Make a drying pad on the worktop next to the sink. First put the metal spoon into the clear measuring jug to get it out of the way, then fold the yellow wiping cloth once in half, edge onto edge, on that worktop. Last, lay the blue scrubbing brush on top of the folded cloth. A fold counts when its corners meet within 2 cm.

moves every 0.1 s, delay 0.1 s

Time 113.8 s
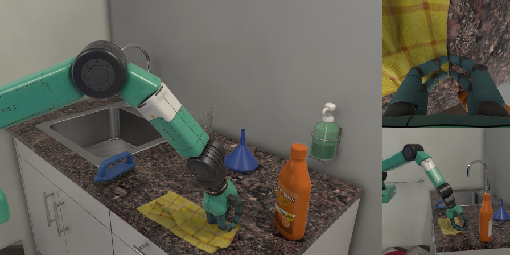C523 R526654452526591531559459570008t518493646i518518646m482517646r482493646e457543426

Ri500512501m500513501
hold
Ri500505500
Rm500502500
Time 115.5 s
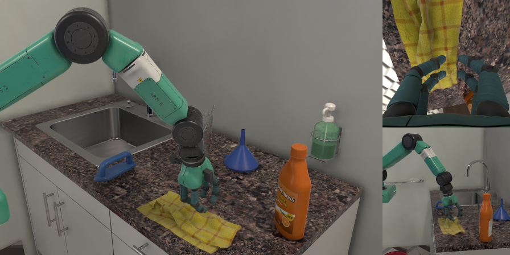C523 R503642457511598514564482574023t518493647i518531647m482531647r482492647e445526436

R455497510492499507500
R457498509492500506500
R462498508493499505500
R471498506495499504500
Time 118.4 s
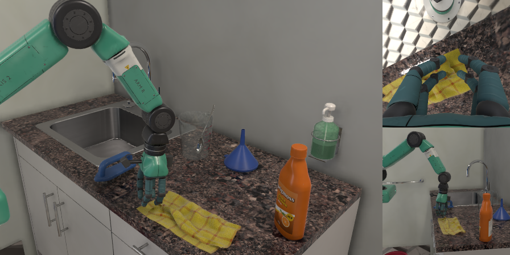C523 R472647466488599494460501592023t518493647i518531647m482531647r482492647e439524451

R499506501500497501500
R500508501
R501509500
R501509500
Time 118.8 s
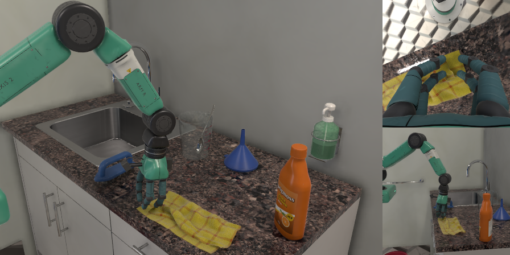C523 R472650466487599494457500590023t518493647i518531647m482531647r482492647e440526451

R501509500
R500508501
R500505501
hold
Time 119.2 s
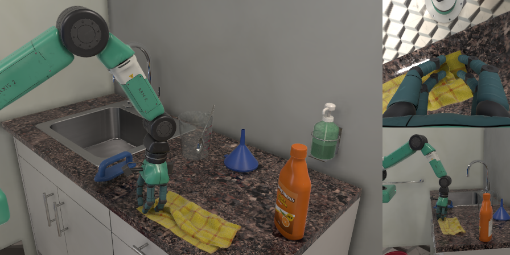C523 R472653466487599494458500591023t518493647i518531647m482531647r482492647e442529452

hold
Rm500490500
Rm500488500
Rm500488500
Rm500491500
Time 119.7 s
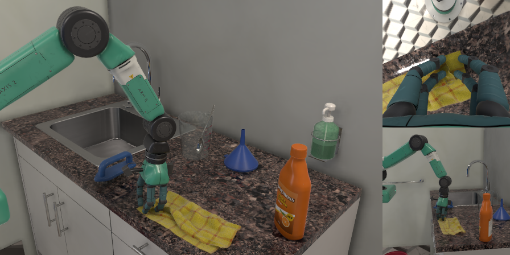C523 R472653466487599494458500591023t518493647i518531647m482520647r482492647e442529452

hold
hold
hold
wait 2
Rt500490500m500483493r500505496
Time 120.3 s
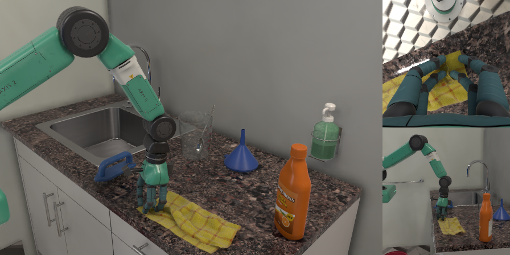C523 R472653466487599494458500591023t518493647i518531647m482515647r482492647e442529452

hold
Rm500486493
hold
hold
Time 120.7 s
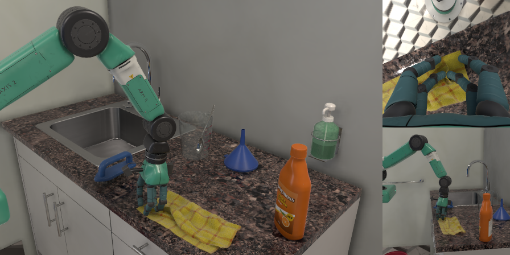C523 R472653466487599494458500591033t518483647i518531647m482507644r482492645e442529452

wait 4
R499496501500502500500
R498492503500503500500
R496491505500504500500
R495493506500505500500
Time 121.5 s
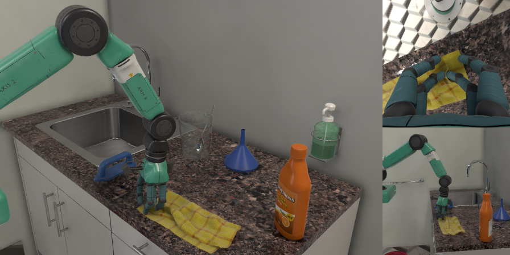C523 R472651467487599494460500592033t518483647i518531647m482507644r482492645e440527452

R493496507500506500500
R491497507500507500500
R490498508500507500500
R490498508500507500500
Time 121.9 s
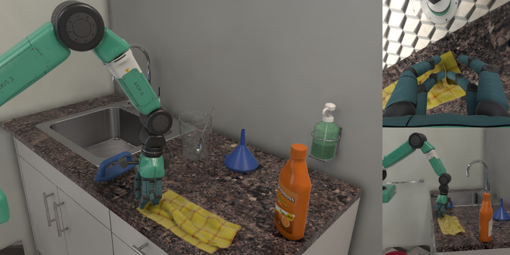C523 R469649470487599495469500595033t518483647i518531647m482507644r482491645e438525454

R491499508500506500500
R493499506500505500500
R496500503
R499500501
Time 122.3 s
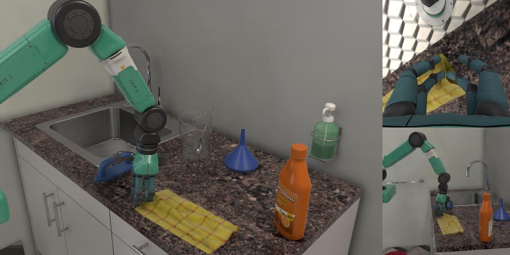C523 R465649473487599496477501597033t518483647i518531647m482507644r482491645e437524455

hold
hold
R496500498500501501500
R492501496500502502500
R491502495500501503500
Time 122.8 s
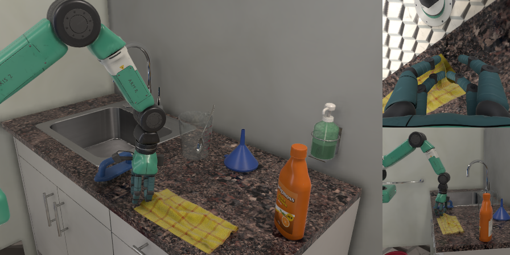C523 R464649473486599496478500597033t518483647i518531647m482507644r482491645e436524455

R492503496499501503500
R496505498
R499507500499500502500
R500508501500500502500
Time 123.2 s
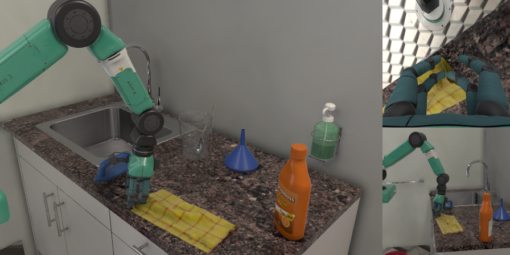C523 R461650472482598496479500598033t518483647i518531647m482507644r482491645e438525455

R501507501500500502500
R500504501
hold
hold
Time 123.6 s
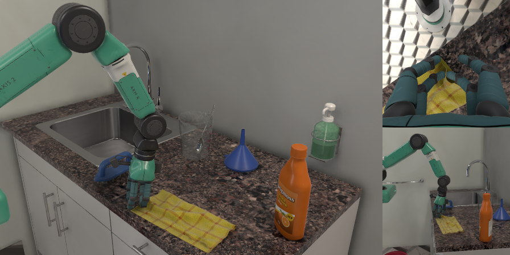C523 R461653472480598496479500598033t518483647i518531647m482507644r482491645e439527456

hold
R499500498
R498500497
R497500496
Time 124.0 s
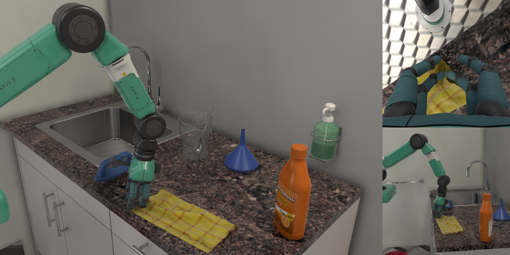C523 R461653471480598496479500598033t518483647i518531647m482507644r482491645e439527456

R497500496
hold
hold
R500500500
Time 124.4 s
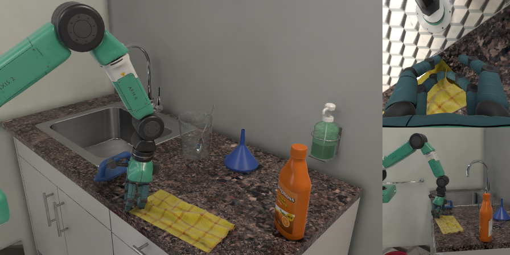C523 R460653470480598496479500598033t518483647i518531647m482507644r482491645e439526455

hold
Rt500503500m500509503r500501502
Rm500513502
Rm500513502
Rm500513501
Rm500513501
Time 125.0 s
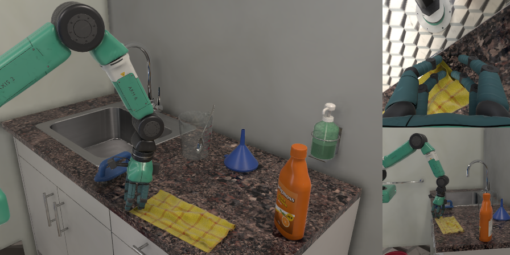C523 R460653470480598496479500598030t518485647i518531647m482521646r482492647e439526455

Rm500511500
hold
Rm500503500
hold
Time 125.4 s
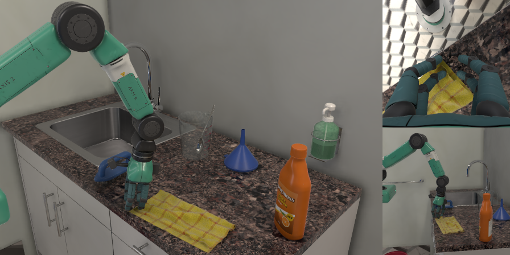C523 R460653470480598496479500598030t518485647i518531647m482531647r482492647e439526455

hold
R500492500t500484500i500499500m500499500r500477500
R500484500t500477500i500507500m500507500r500470500
R499477501
R499474502
R499468505500497499500
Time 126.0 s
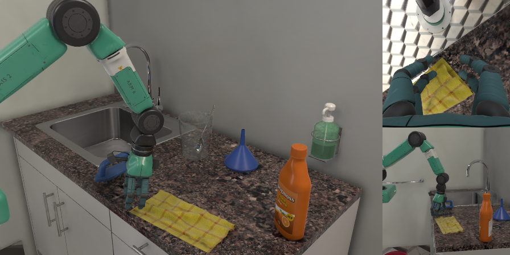C523 R460646471480598496479500598057t518464647i518536647m482537647r482465647e435520453

R498464508501494498500
R494460514502492496500
R491461521502490496500
R487470529502487496500
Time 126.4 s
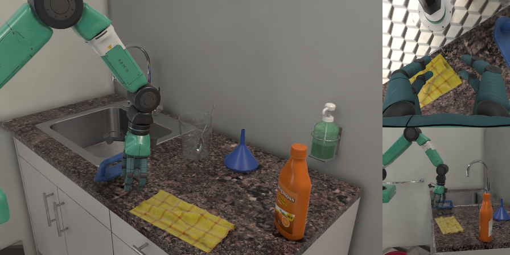C523 R459630475485599496470499595059t518463647i518538647m482538647r482462647e424510452

R484481535502485496500
R481490539502484496500
R480495540502484496500
R479497540502485496500
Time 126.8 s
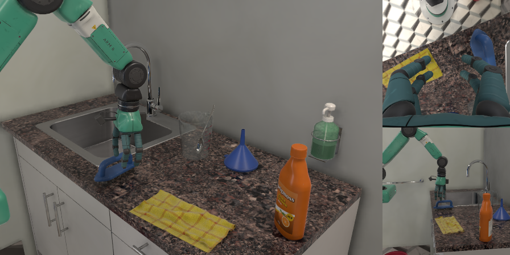C523 R452623490492600496450499586059t518463647i518538647m482538647r482462647e415507459

R479497540503486496500
R480497538503486497500
R482497535503487497500
R486498527502490498500
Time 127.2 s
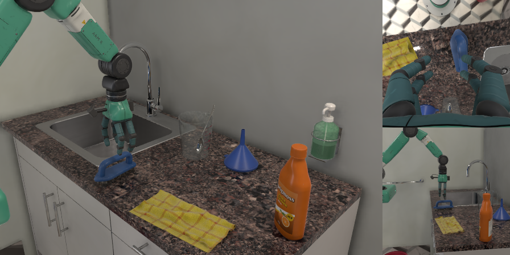C523 R443621507498600498433500574059t518463647i518538647m482538647r482462647e408507467

R490498519501494499500
R495499510501497499500
hold
hold
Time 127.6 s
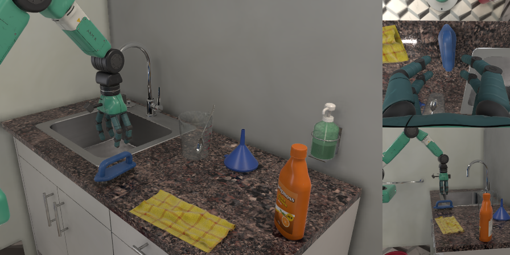C523 R440621514501600500427501568059t518463647i518538647m482538647r482462647e406508469

hold
hold
R499508500t500505500i500495500m500495500r500505500
R498516500500499500500
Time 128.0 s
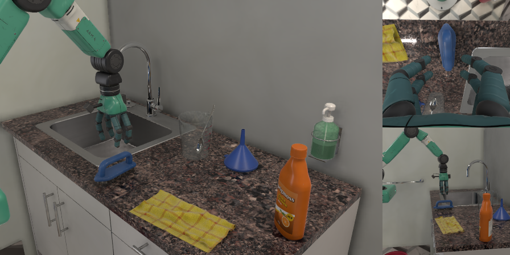C523 R440622514501600500427500568058t518464647i518537647m482537647r482463647e406508469

R497525500t500506500i500495500m500495500r500505500
R497529500500499500500t500505500i500495500m500495500r500505500
R497528500t500504499i500495499m500495499r500505499
R498523500t500513496i500481495m500481495r500519495
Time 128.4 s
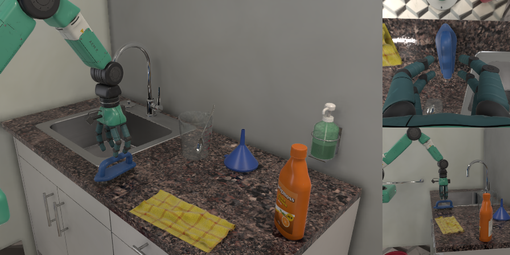C523 R439633514500600500426500567044t518471647i518531646m482531646r482470647e409513474

R499518500t500505499i500494499m500494499r500506499
R500514500t500497501i500503501m500503501r500497501
R500509500
hold
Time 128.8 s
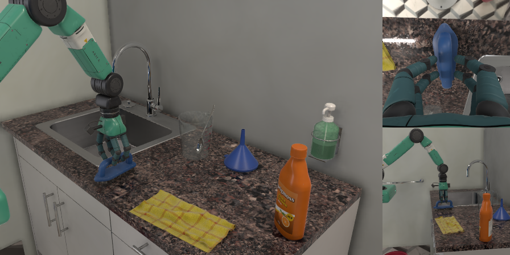C523 R438639514500600500426500567038t518472646i518527646m482527646r482473646e411517476

Ri500502501
hold
Rt500505500i500496500m500496500r500505500
Ri500495500
Rt500505500i500495500m500496500
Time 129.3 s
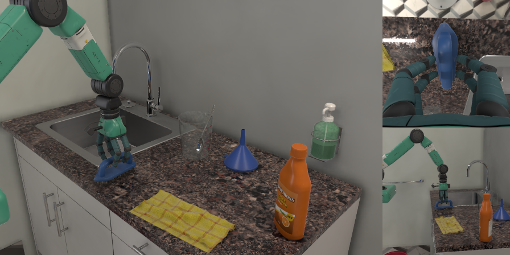C523 R438639514500600500426500567035t518475647i518526647m482526646r482475646e411517476

Rt500505500i500495500m500496500r500505500
Rt500505500i500495500m500496500r500505500
Rt500505500i500495500m500496500
Rt500505500i500495500m500496500r500505500
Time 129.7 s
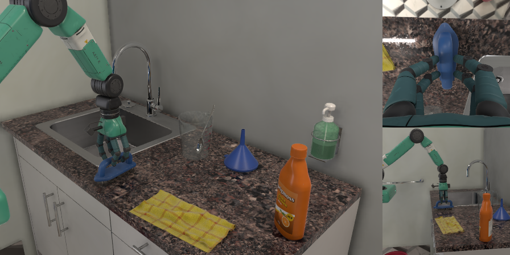C523 R438639514500600500426500567024t518481647i518521647m482522646r482480646e411517476

Rt501500500i500499500m500496500r500505500
Rm500501500r500501500
Rt500507497i500490496m500492497r500508497
Rt500515495i500480493m500482494r500518493
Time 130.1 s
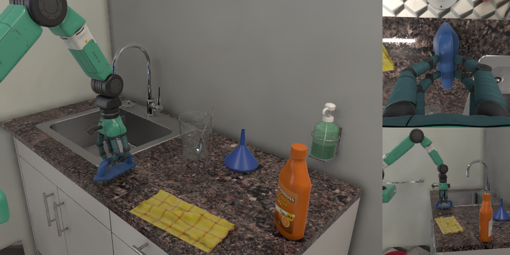C523 R438639514501600500426500567022t519481647i518520647m482521646r482482647e411517476

Rt500519493i500474489m500475490r500524489
Rm500477490
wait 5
R500498500
R501491500
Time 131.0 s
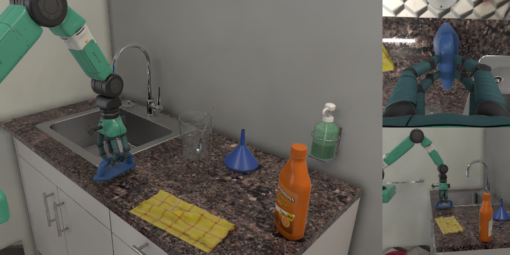C523 R438639514500600500426500567019t519483646i518519646m482519646r482483646e411517476

R501483499
R505475495500503500500
R509471490500508500500
R516469485500513500500
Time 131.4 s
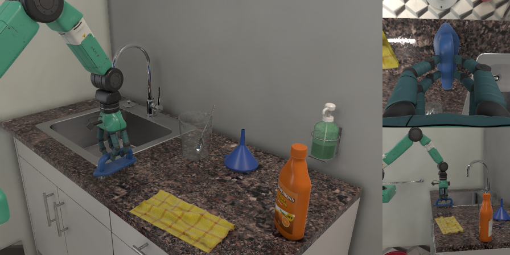C523 R440631512501600500428500570019t519483646i518519646m482519646r482483646e409511471

R521472479500517500500
R526481474500519500500
R529491471500520500500t500517492i500474488m500483493r500518492
R530497471500520500500
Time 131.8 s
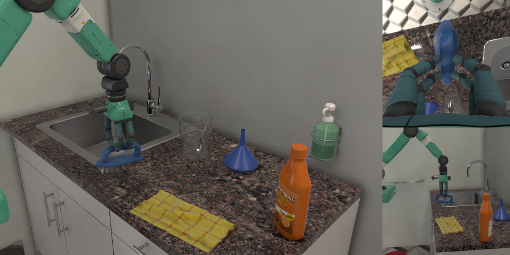C523 R449622503501600500448500585019t519484646i518519646m482516645r482487645e412507462

R530499471500520500500
R530500470499520500500
R530500470499520500500
R531499470500519500500
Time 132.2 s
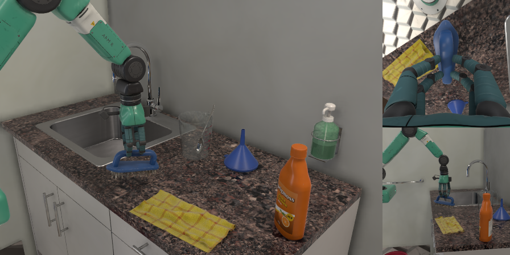C523 R462621490500600500475500597019t519484646i518519646m482516645r482487645e419507456

R531499470500519500500
R531499469500520500500
R531499469500520500500
R531499469500519500500
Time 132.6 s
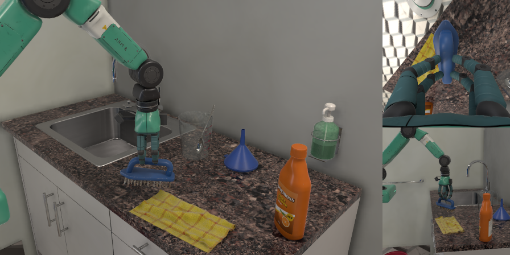C523 R475621477500600500504500600019t519484646i518519646m482516645r482487645e426509448

R532500469499519499500
R531504470499519499500
R528509473500518500500
R523517477500516500500
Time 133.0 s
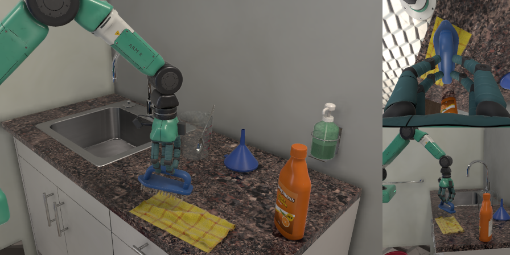C523 R488622464500600500531500595019t519484646i518519646m482516645r482487645e433514442

R518523483500514500500
R511523490500509500500
R506519494500505499500
R502515497500503499500r500517493
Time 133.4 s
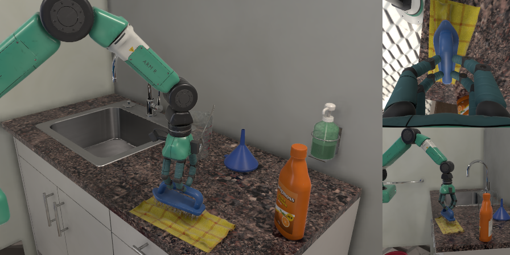C523 R494631458499600500547500588019t519484646i518519646m482516645r482487645e440520440

R500514498
R501513500
R500512500
R499510500
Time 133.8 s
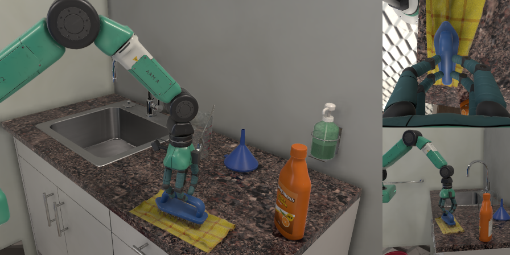C523 R495636457501600500549500587014t519486645i518516646m482515645r482486645e442522441

R500508500t499510496i500483493m500486494r500515493
Rt499506498i500489496m500492497r500509496
Rt500502500i500495499m500497500r500503499
Ri500496499m500498500
Rt500501500i500498500m500499500r500501500
R500508499t500500499i500500499m500501500r500499501
